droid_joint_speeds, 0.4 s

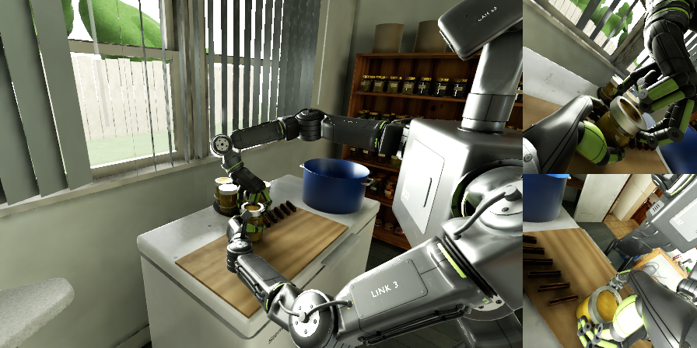R joints 93 28 -109 59 124 -106 -141, 485 -226 120, 0 0 -100, -99 15 0, 65, tips 15 6 124, 24 86 125, 6 85 125, -11 43 56, -22 41 51. L joints 43 0 -63 57 123 -27 -7, 483 -227 65, -39 -90 -21, -92 40 -1, 60, tips 16 -9 124, 20 -83 125, 5 -85 126, -12 -85 122, -27 -81 109. Torso joints 464. Base. Camera 309 562 527, 18 -92 -34, -98 -20 4

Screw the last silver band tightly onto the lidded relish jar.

[-0.08, 0.52, 0.23, 0.38, 0.28, 0.73, 1.41, 0.48, 0.000, -0.005, 0.001, 0.000, 0.003, 0.000, 0.000, 0.003, 0.000, 0.000, 0.000, 0.000, 0.000, 0.000, 0.000, 0.00, 0.00, 0.00, 0.00, 0.00, 0.00, 0.00, 0.53, 0.000, 0.000, 0.000, 0.000, 0.000, 0.000, 0.000, 0.000, 0.000, 0.000, 0.000, 0.000, -0.001, 0.004, 0.000, 0.000, 0.000, 0.000, 0.000]
